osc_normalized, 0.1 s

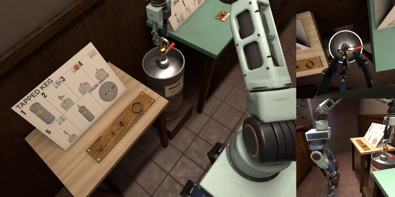R 605 -273 200, 0 1 -100, 7 -100 -1, 59. Base. Camera 103 259 894, 41 -30 -86, -74 -66 -12

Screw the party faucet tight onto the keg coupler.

[0.000, 0.000, 0.007, 0.000, 0.000, 0.000, 0.09, 0.000, 0.000, 0.000]
